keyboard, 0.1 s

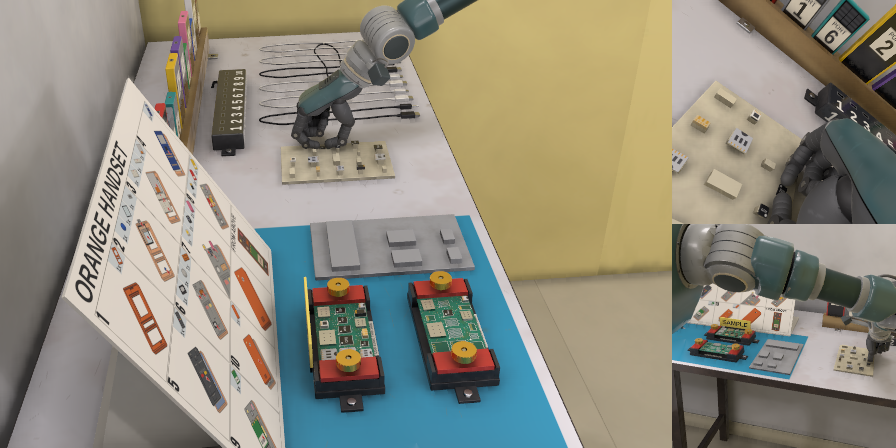R -38 614 1192, -3 100 0, -100 -3 -2, 1, tips 17 35 106, 19 57 107, 6 44 72, -10 40 65, -21 39 58. Base. Camera 616, -1 54 84, 100 2 0

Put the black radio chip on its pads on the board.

> x1 middle 0 0 -2 ring 0 0 -2 little 0 0 -2
